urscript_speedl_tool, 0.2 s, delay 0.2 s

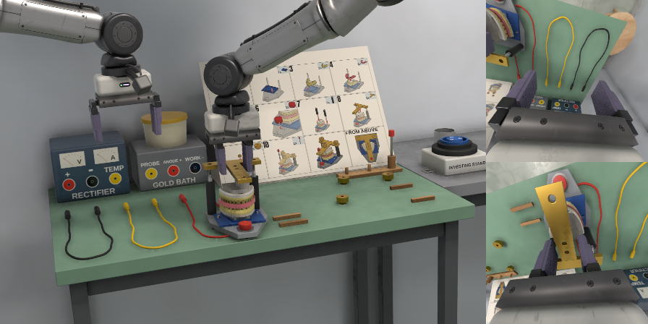R -39 372 1355, 0 100 0, -98 0 -20, 38. L -226 284 1312, 0 100 0, -95 0 -30, 94. Base. Camera 1337, -2 26 96, 100 6 0

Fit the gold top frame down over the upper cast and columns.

speedl(in_tool([-0.001, 0.001, 0.002, 0.03, 0.00, 0.00]), a=5) # right
rq_move(218) # right
speedl(in_tool([0.000, 0.000, 0.000, 0.00, 0.00, 0.00]), a=5) # left
rq_move(0) # left
set_base([0.000, 0.000, 0.00])
